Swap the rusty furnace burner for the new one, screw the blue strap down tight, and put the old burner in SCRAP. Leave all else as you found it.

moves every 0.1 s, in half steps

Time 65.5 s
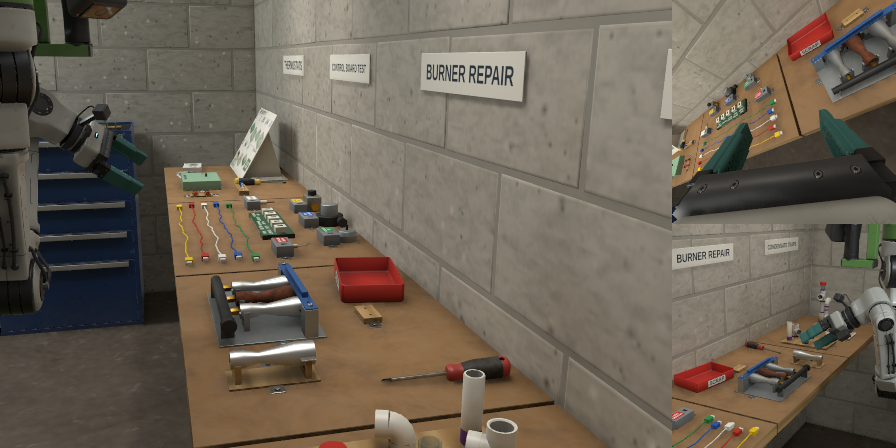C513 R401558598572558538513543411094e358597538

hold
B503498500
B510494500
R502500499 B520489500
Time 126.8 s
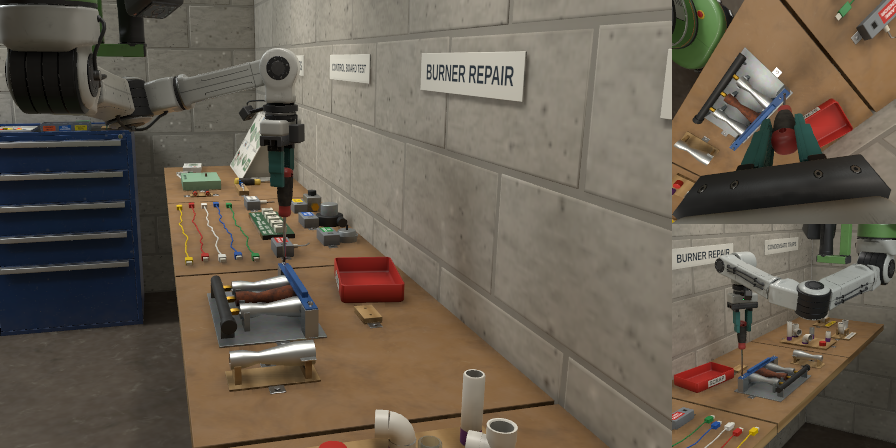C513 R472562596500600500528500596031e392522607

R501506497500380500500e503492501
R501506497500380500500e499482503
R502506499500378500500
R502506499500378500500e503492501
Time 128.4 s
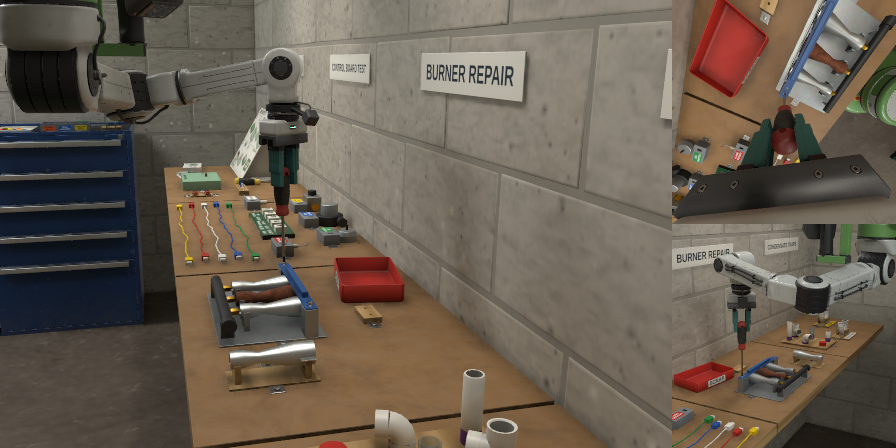C513 R474562597500600500437500422031e393518607

R500496500500506500500
R500496500500548500500
R501496497500594500500
R500498496500616500500
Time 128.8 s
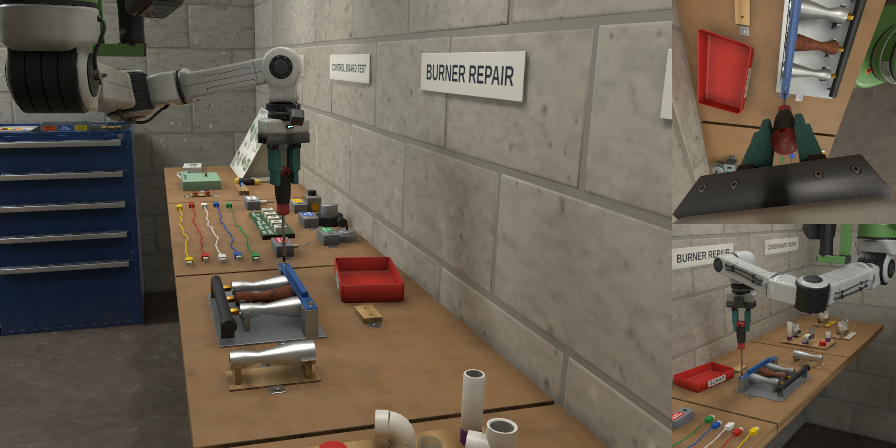C513 R474562596500600500410500457031e393518607

R498498496500620500500e502508499
R497498499500620500500
R497500499500622500500e494496501
R497498499500622500500
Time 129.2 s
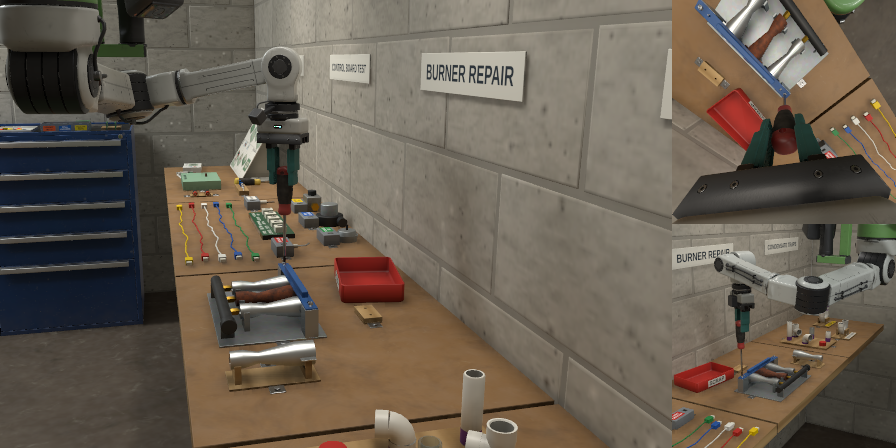C513 R473562596500600500405500533031e393518607

R497500499500620500500
R497500499500620500500
R497498499502622499500e497506499
R498498501500622500500
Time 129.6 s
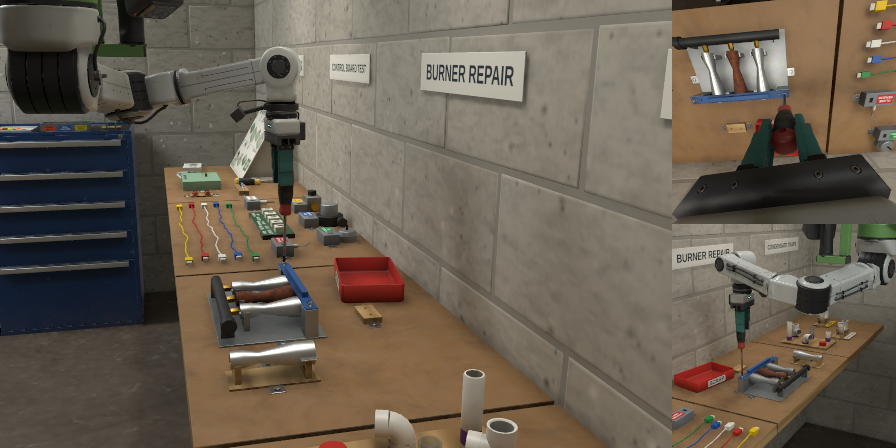C513 R473562596500600500466500594031e392518607

R496500502500622500500
R496500502500622500500
R499498503502620499500
R499498503502620499500
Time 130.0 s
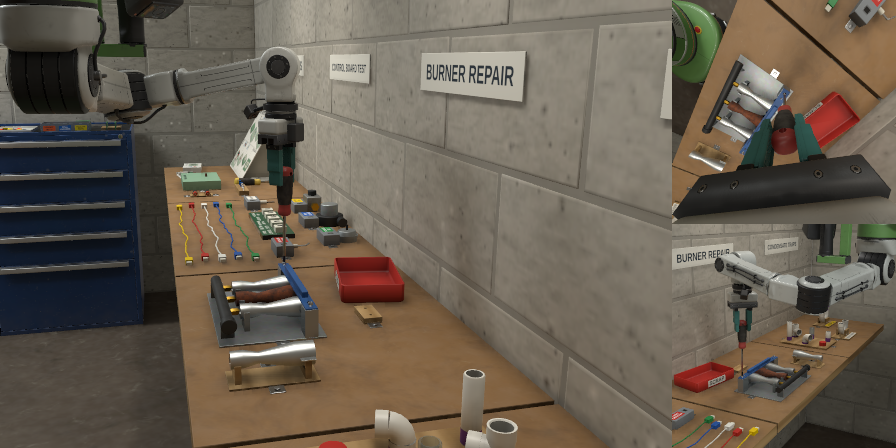C513 R472562597500600500551500586031e392518607

R499500503500622500500
R501500502500622500500e502506499
R503498501500622500500
R501498502502622499500
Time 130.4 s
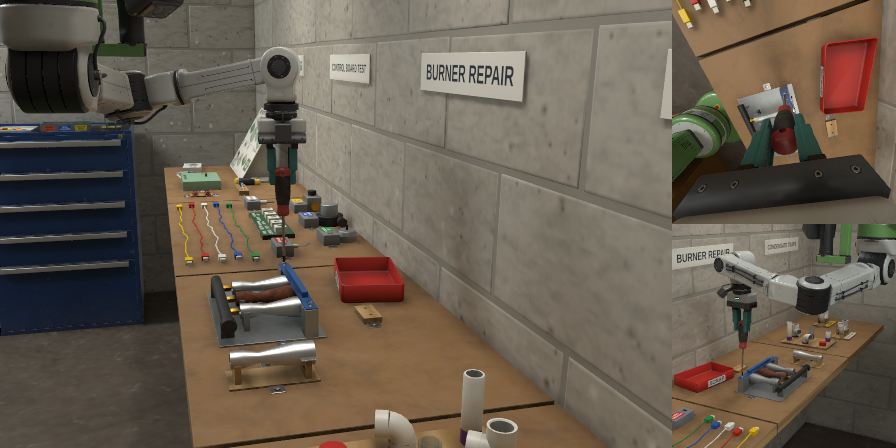C513 R473562597500600500600500503031e392518607

R501500502502622499500
R503500501500620500500
R503500501500612500500
R502502499500572500500
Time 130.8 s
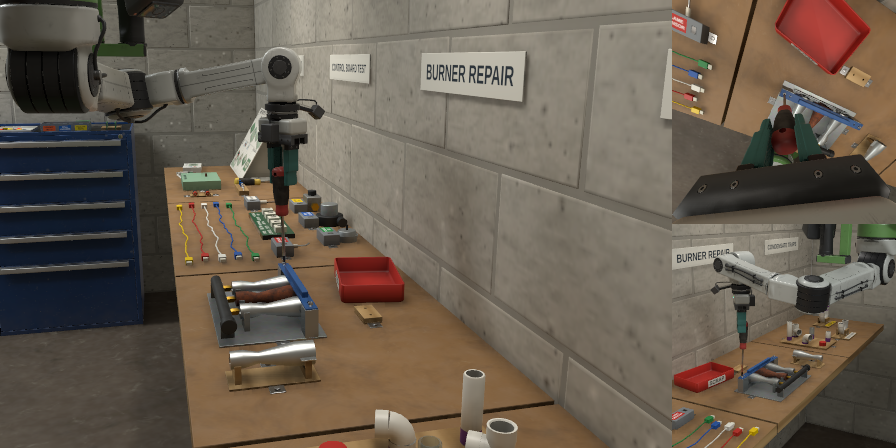C513 R473562597500600500570500429031e392518607

R500506500500520500500
R500508500500456500500
R497508499500406500500
R497504499500382500500e499514498
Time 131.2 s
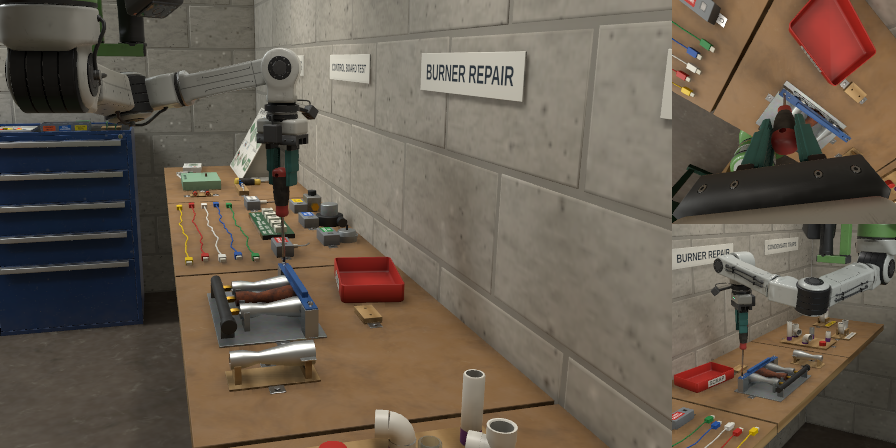C513 R473562597500600500588500452031e392519607

R496504497500378500500
R496504497500376500500
R498506496500376500500e503518496
R499504498500378500500e502502499
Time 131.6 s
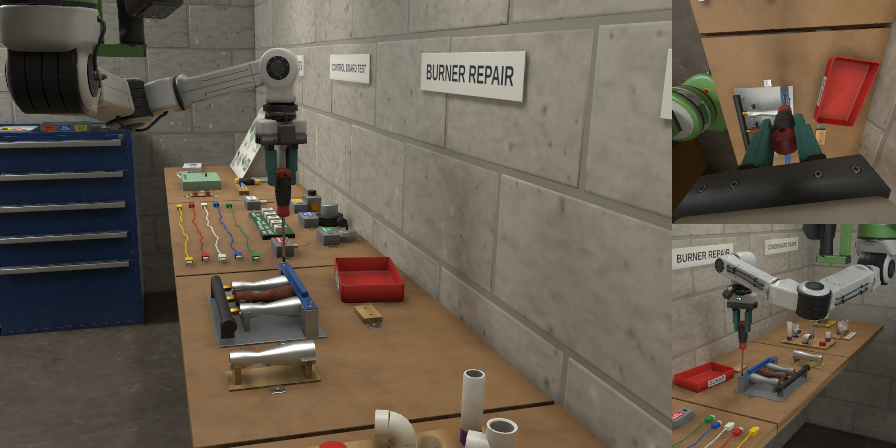C513 R472562597500600500588500547031e392522607

R501504497500380500500e495486503
R501504497500380500500
R501504497500378500500e502508499
R501504497500380500500
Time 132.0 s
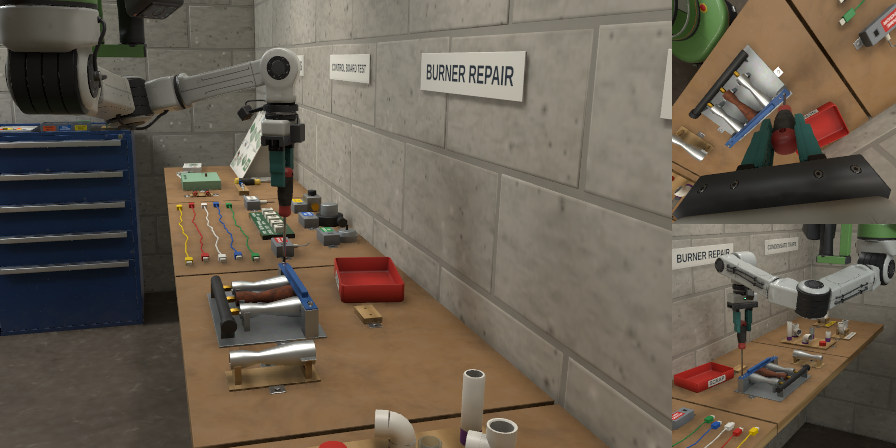C513 R473562596500600500521500598031e393521607

R501504497500380500500e496488502
R502504499500380500500e495484503
R502504499499378498500e500496500
R502504499500378500500e503492501
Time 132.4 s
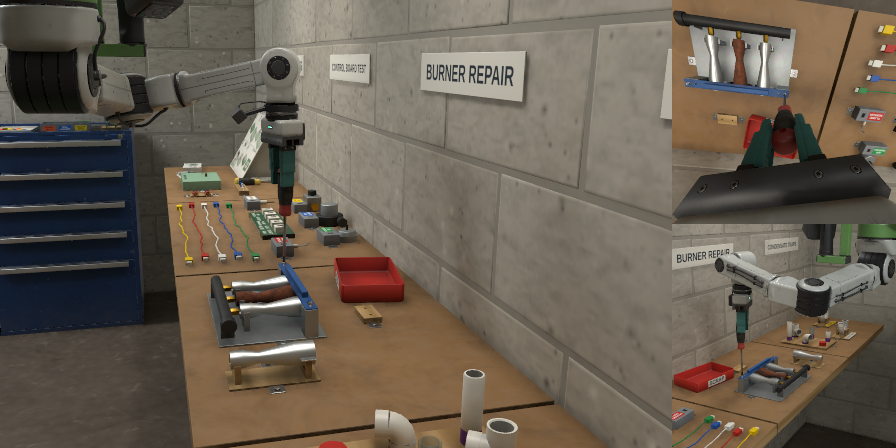C513 R473562596500600500448500585031e392520607

R504506498500378500500e501488502
R503506501500376500500e498498501
R503504501500376500500
R503504501499376498500e500500500
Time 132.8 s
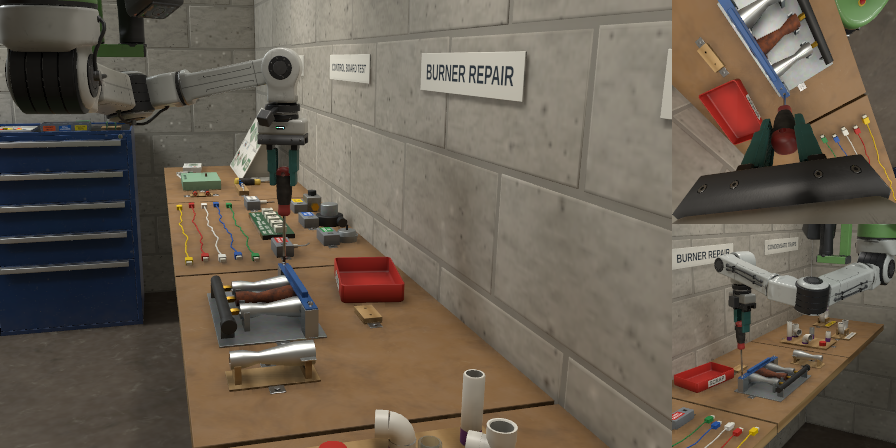C513 R473562596500600500401500514031e393519607

R501506502499378498500
R502504504499378498500e497506499
R502504504500380500500
R501504502500416500500
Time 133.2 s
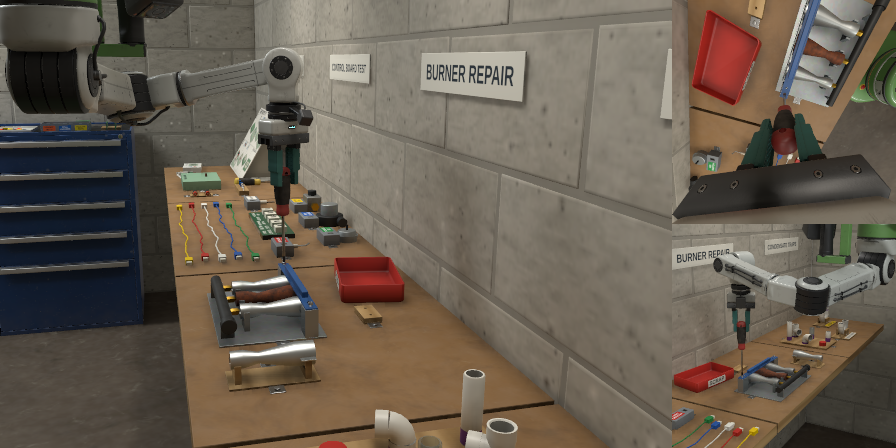C513 R474562597500600500432500427031e393519607

R500506500500464500500
hold
hold
R500500500
R500496500500506500500
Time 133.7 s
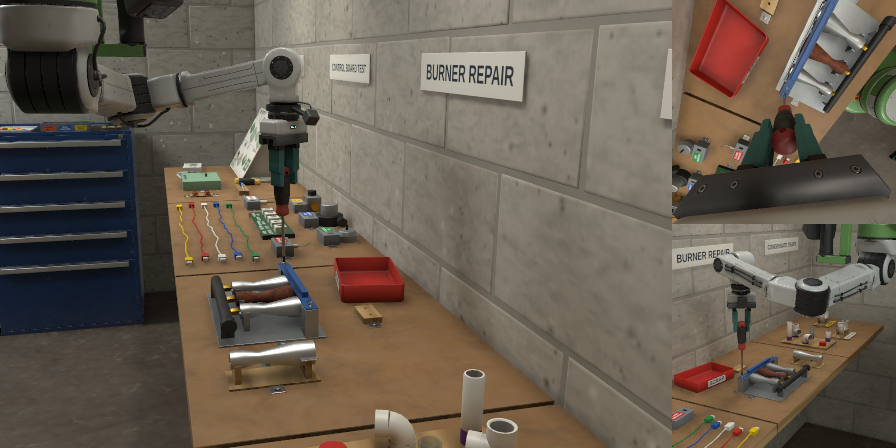C513 R474562597500600500438500422031e394520607

R499496498500548500500e496488502
R498496496502594499500
R498498496502616499500
R499498498500620500500
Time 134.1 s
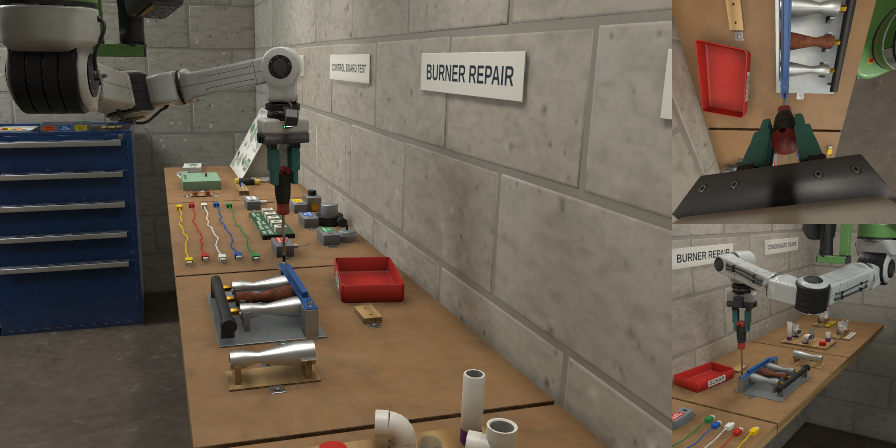C513 R473562596500600501410501457031e393518607

R499498498498622501500
R497498499500622500500
R497500499500622500500
R497500499500620500500
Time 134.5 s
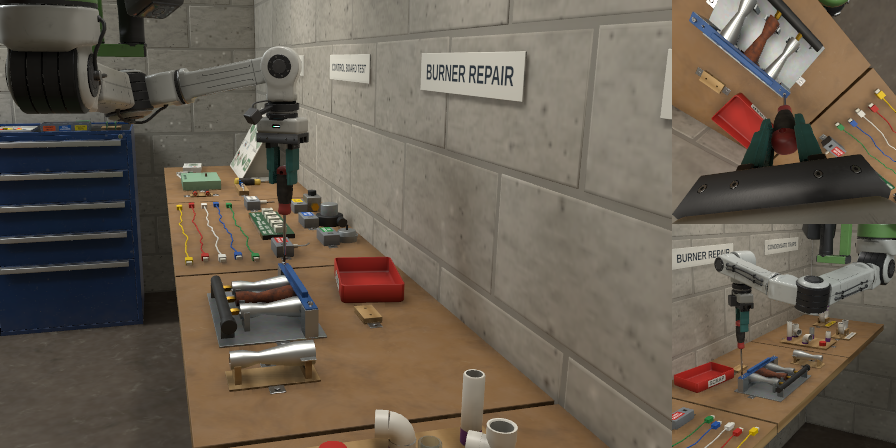C513 R473562596500600500410500543031e392518607

R497500499500620500500
R497498499502622499500e497506499
R498498501500622500500
R498500501500622500500
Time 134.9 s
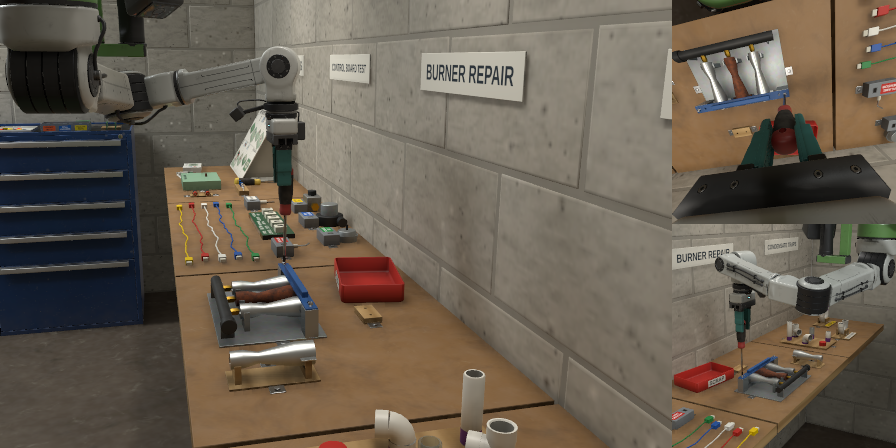C513 R473562596500600500476500597031e392519607

R496500502500622500500
R498498501502622499500
R499498503502620499500
R499500503500620500500e502506499
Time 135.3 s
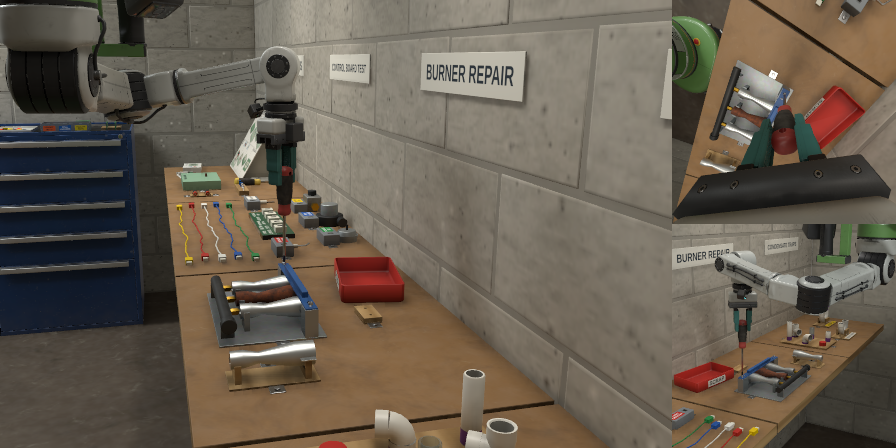C513 R472562597500600500561500580031e392518607

R501500502500622500500
R503500501500622500500
R501498502502622499500
R501498502502620499500
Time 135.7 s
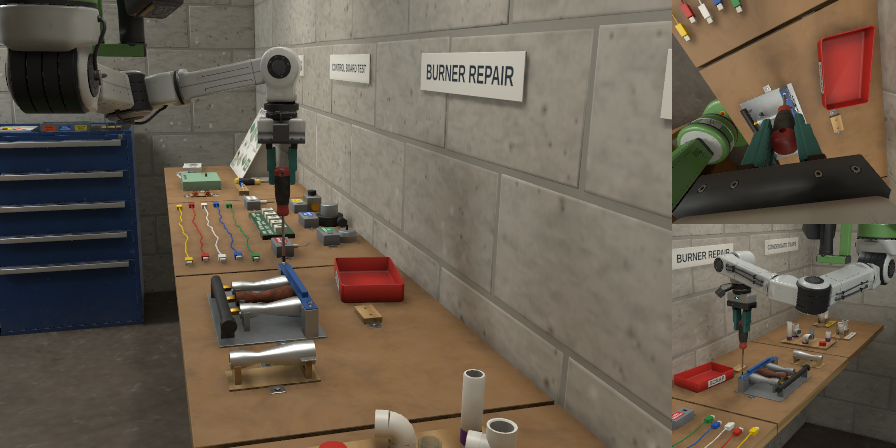C513 R473562597500600500600500492031e392518607

R503498501500620500500
R503500501500614500500e506506499
R503504501500574500500
R500508500500520500500e498494501
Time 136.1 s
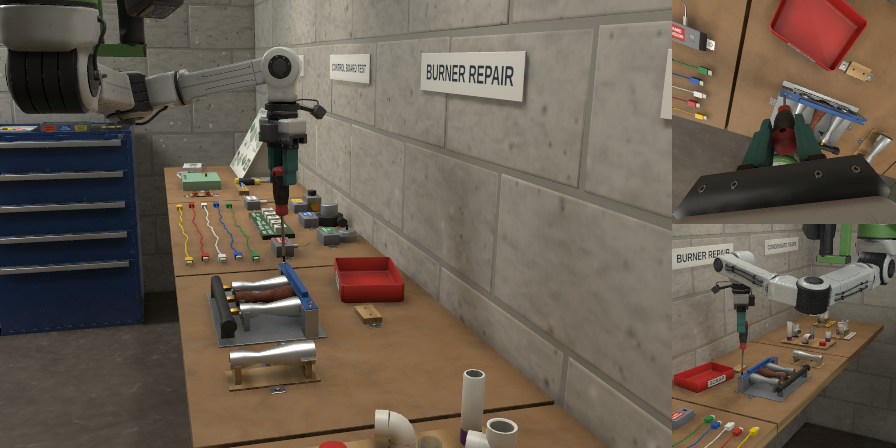C513 R473562597500600500568500427031e393519607

R499508498500454500500e494494501
R497506499500406500500
R497506499500382500500e497504499
R497506499500378500500
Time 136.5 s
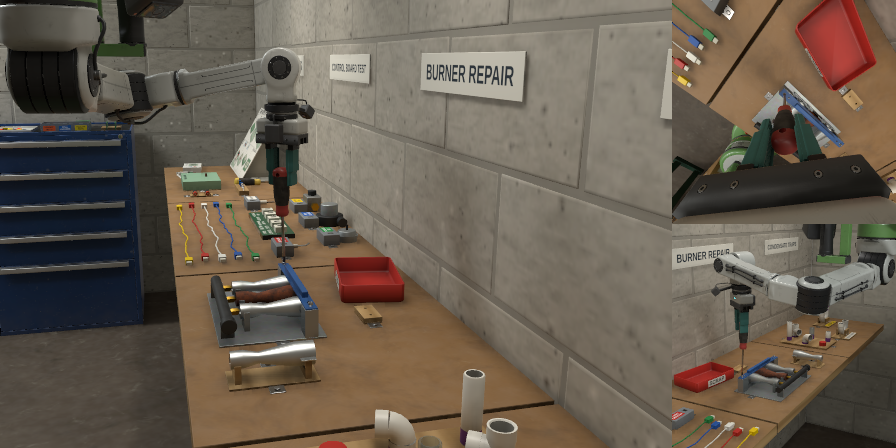C513 R473562597500600500596500472031e392518607

R496506497500376500500e497506499
R498504496500376500500
R499506498500376500500
R501506497498376501500e505518497
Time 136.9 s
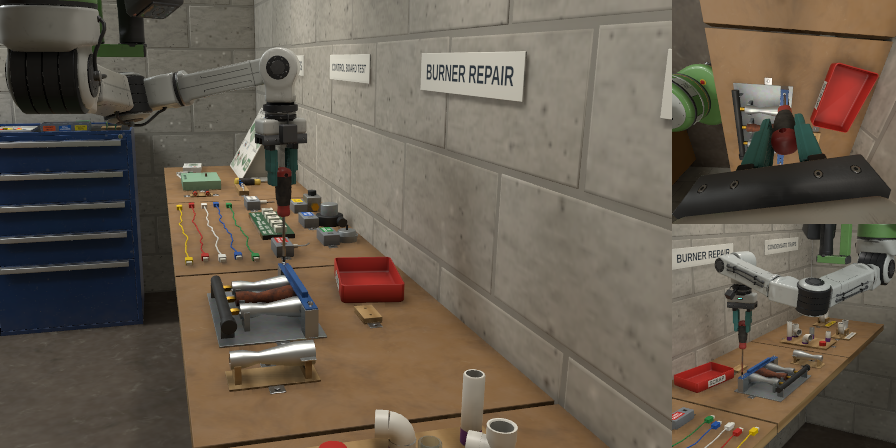C513 R472562597500600500583500556031e392520607

R501504497500376500500
R501504497500376500500e499514498
R501506497500378500500e496490502
R501506497500380500500e495484503
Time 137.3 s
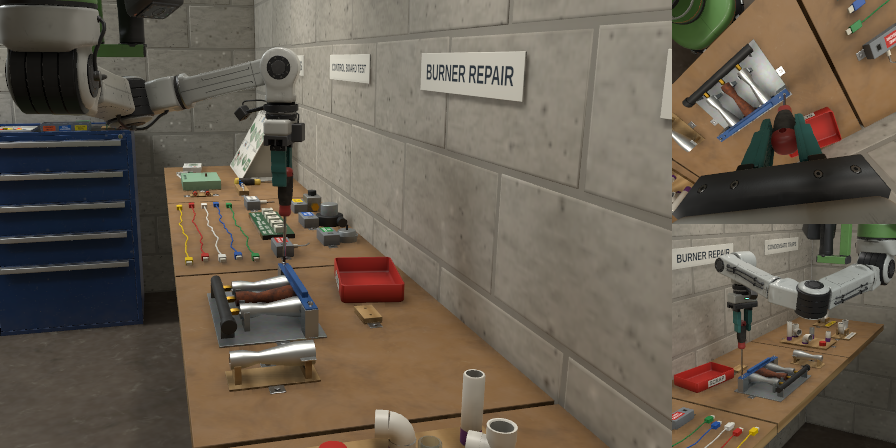C513 R473562596500600500509500600031e393521607

R501506497500380500500
R502504499500378500500e500500500
R502506499500378500500e501486502
R503506501500376500500
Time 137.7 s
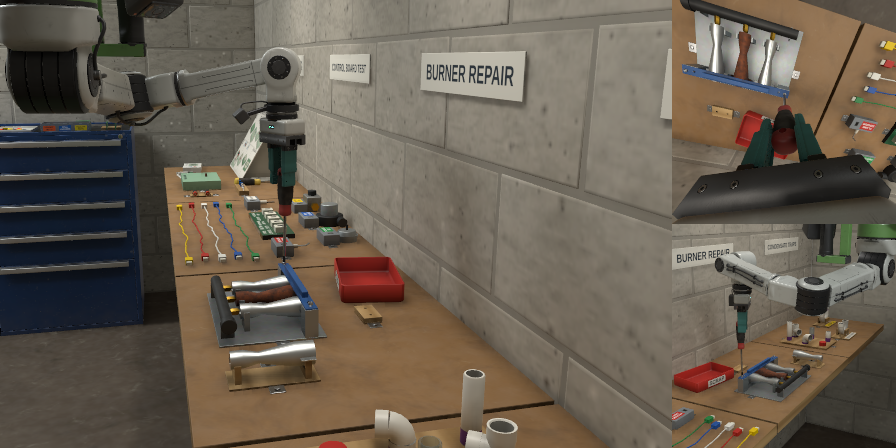C513 R473562596500600500429500571031e393518607

R503506501500376500500e500504500
R503506501500376500500e498496501
R501506502499376498500
R501506502499376498500e499510498
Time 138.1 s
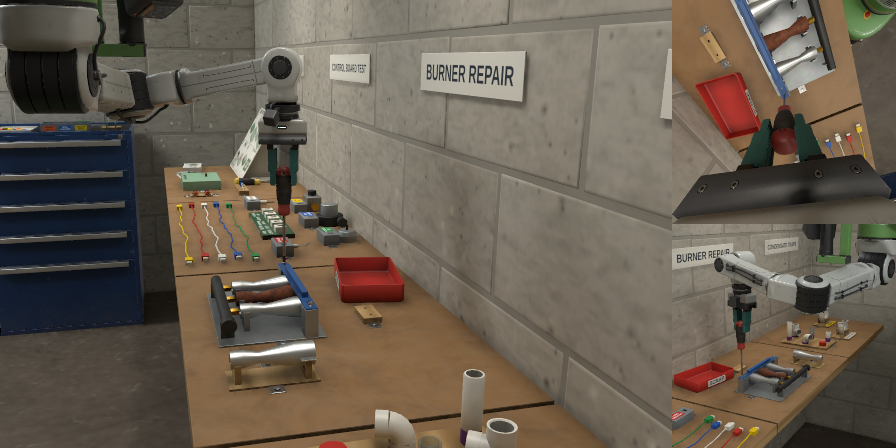C513 R473562596500600500400500501031e393518607

R501506502500376500500e500500500
R501506502500382500500e498494501
R501506502500420500500
hold
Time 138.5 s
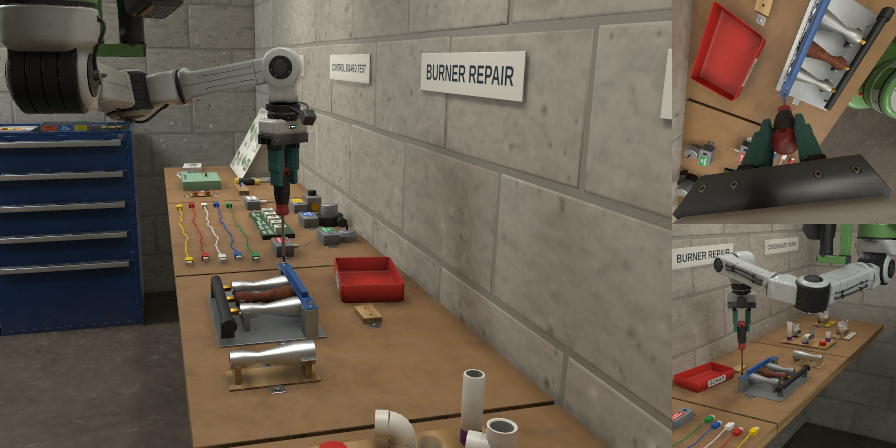C513 R474562597500600500435500424031e393518607

R500506500500492500500
hold
R500504500
R500500500
R500496500500504500500
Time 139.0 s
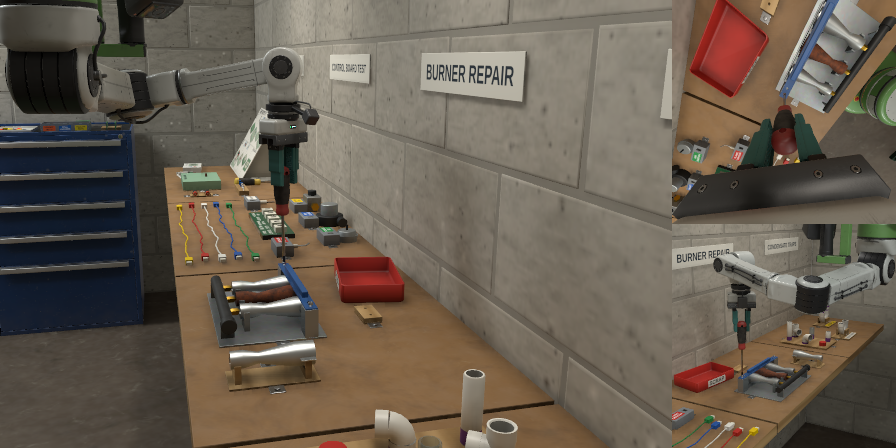C513 R474562597500600500438500422031e393518607

R499496498500544500500e502506499
R501496497502590499500
R500498496502614499500
R498498496500620500500
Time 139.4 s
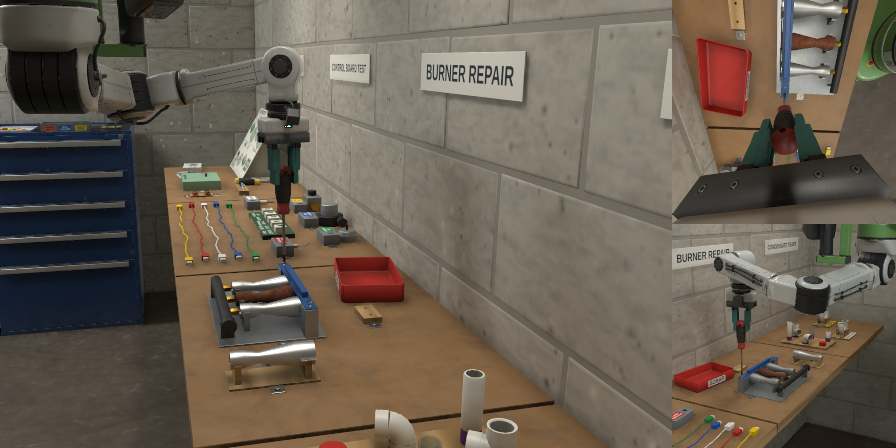C513 R474561596500600500406501465031e393518607

R497500499500622500500
R497500499500622500500
R497498499500622500500
R497498499500622500500
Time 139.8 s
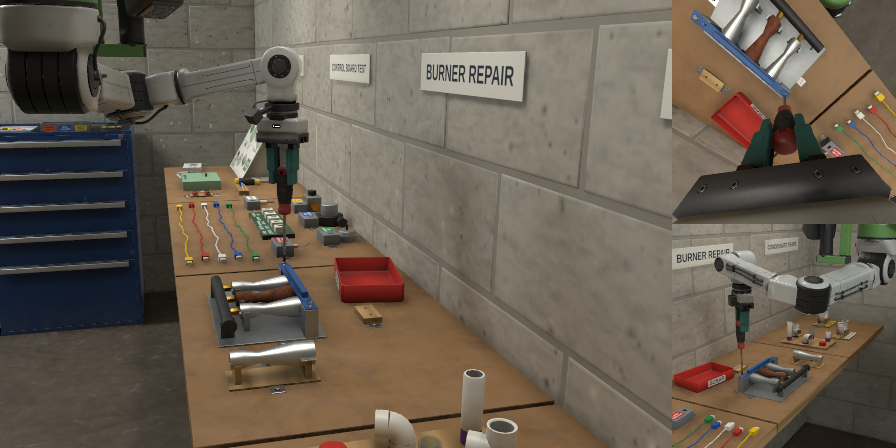C513 R473561596500600500414500551031e393518607

R497500499500620500500
R497500499502620499500
R498500501502622499500
R496498502500622500500
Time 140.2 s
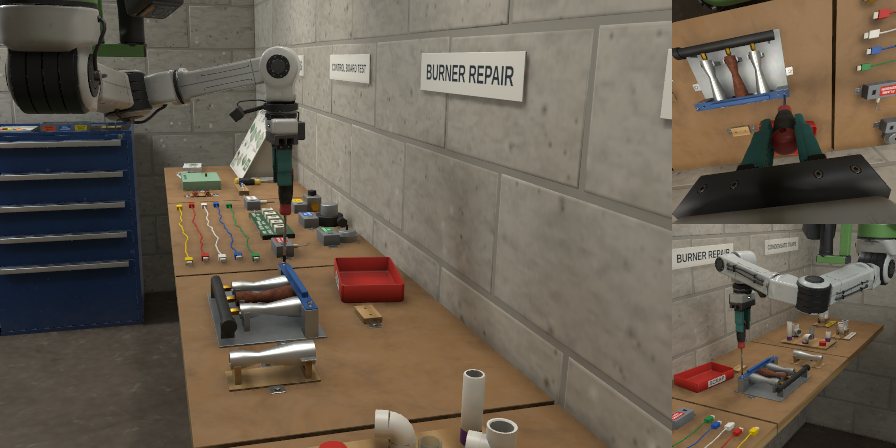C513 R473562596501600500474500597031e392518607

R497498504500622500500
R499498503500620500500e502508499
R501500502502620499500
R501500502502622499500
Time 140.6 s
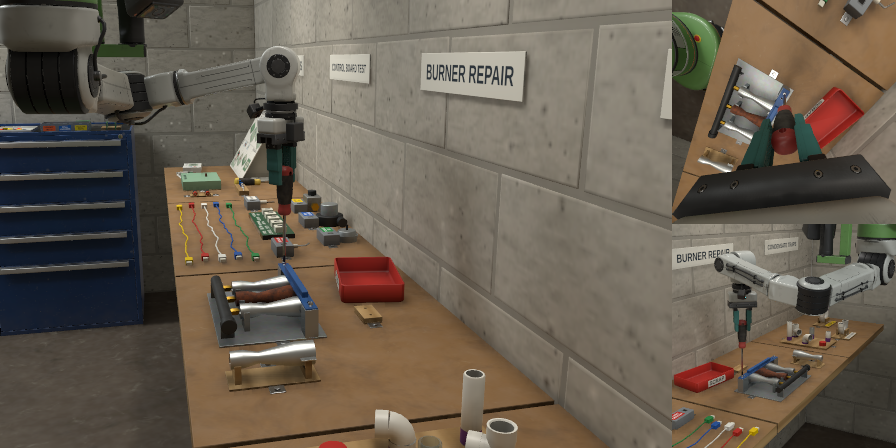C513 R473562597500600500567500574031e392519607

R499498503502622499500
R501498502500622500500
R501500502500622500500
R503500501500622500500e506506499
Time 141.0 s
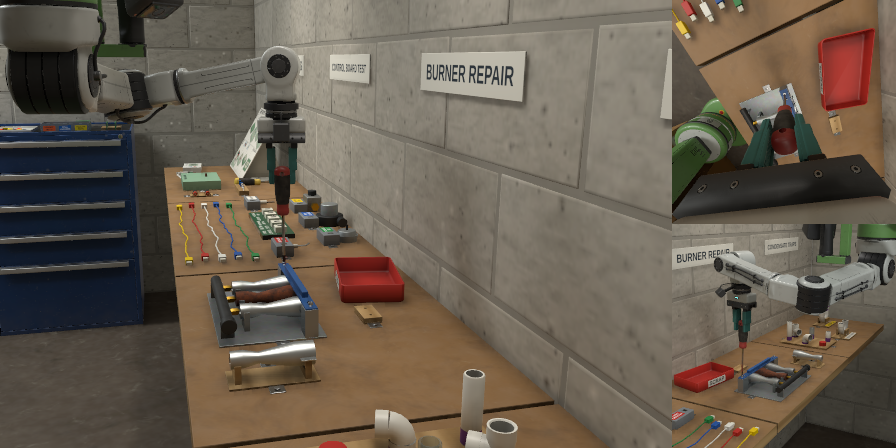C513 R473562597500600500600500494031e392518607

R502498499502620499500
R502500499502616499500
R500504500500578500500
R500508500500526500500
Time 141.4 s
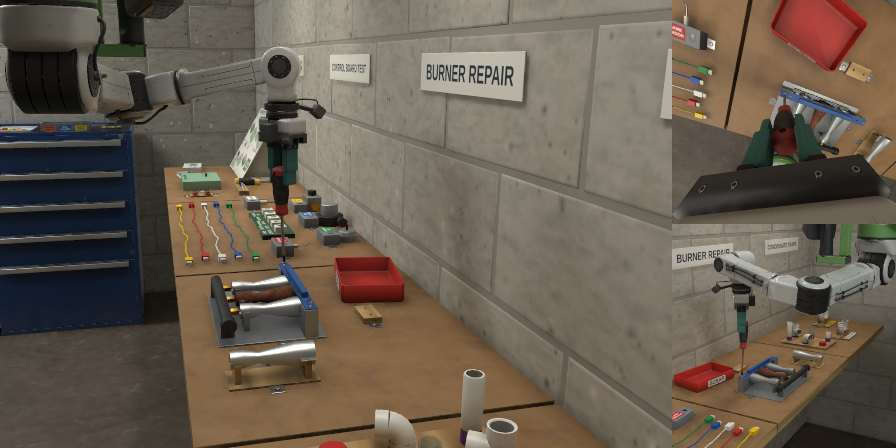C513 R473562597500600500568500427031e392518607

R500508500500460500500e502504499
R498508501500408500500e497506499
R497506499500384500500
R497506499500378500500
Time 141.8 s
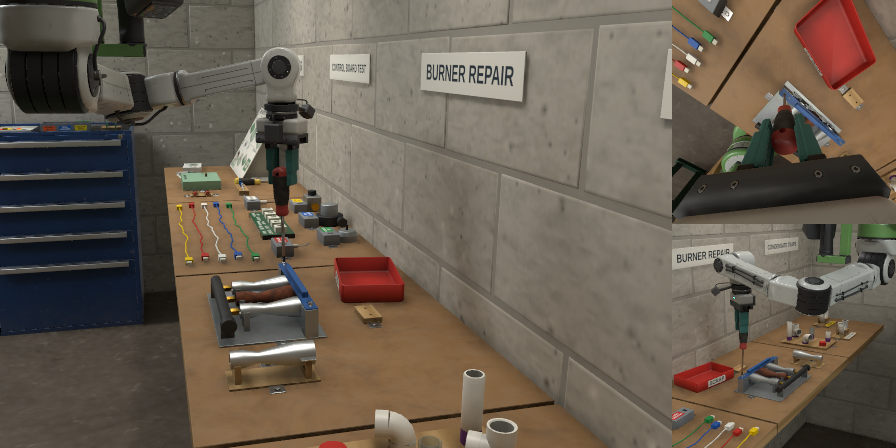C513 R473562597500600500595500470031e392519607

R499506498500376500500
R498506496500376500500e501516497
R498506496500378500500e498492501
R499506498500380500500e495484503
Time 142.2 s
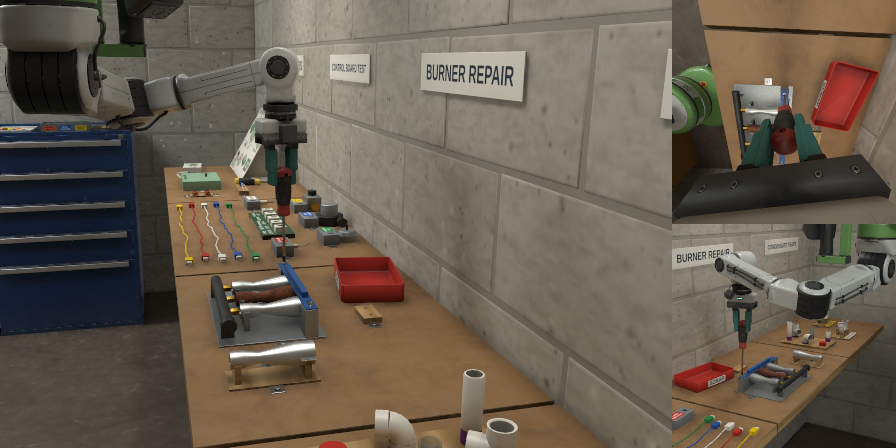C513 R472562597501600500584500554031e392521607

R501506497500380500500
R501506497500378500500
R501506497500378500500e500500500
R501506497500380500500e499480503
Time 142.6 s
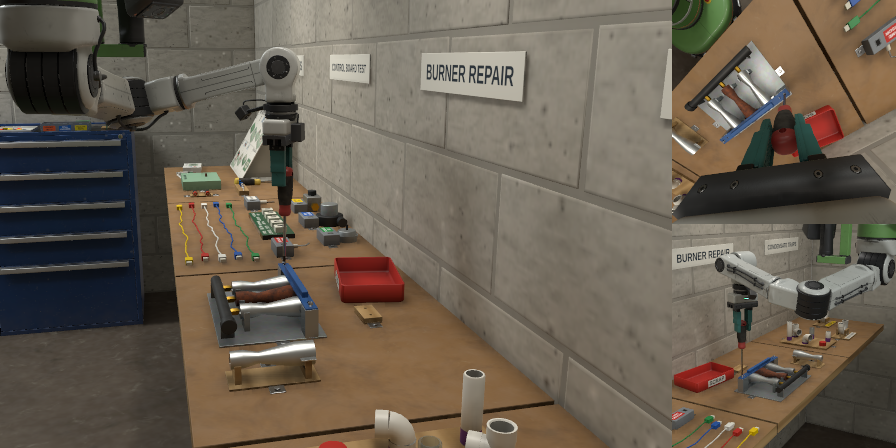C513 R472562596500600500513500599031e392521607

R502506499500380500500
R502506499498378501500e502508499
R502506499500378500500e500502500
R504506498500376500500e501486502
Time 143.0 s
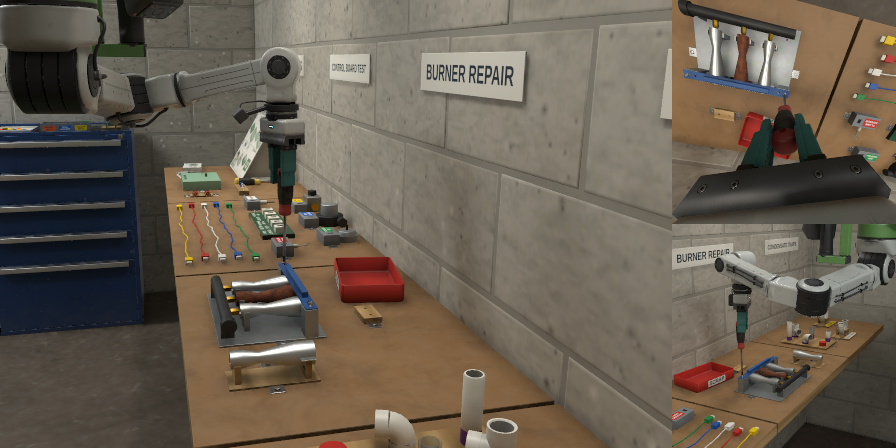C513 R473562596500600500433500574031e393520607

R503506501500376500500
R503504501500376500500e500504500
R503504501500376500500e498498501
R501504502500376500500e498494501
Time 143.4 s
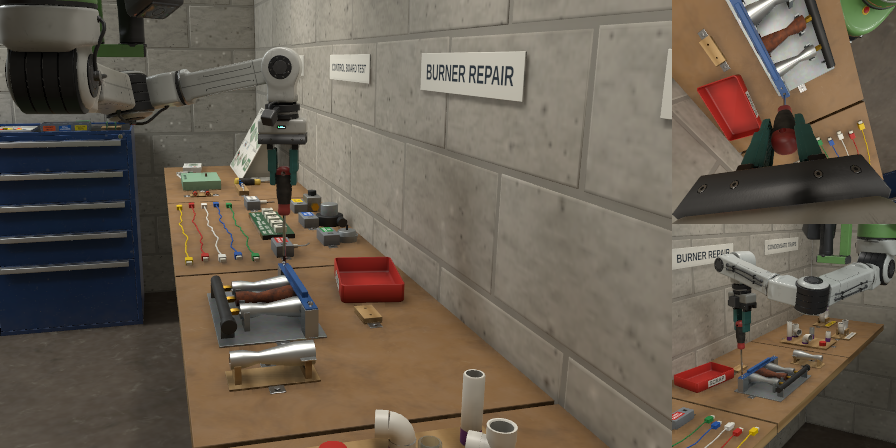C513 R473562596500600500400500505031e393518607

R501504502500376500500
R501504502500378500500e500502500
R501504502500412500500
R500504500500460500500e500498500
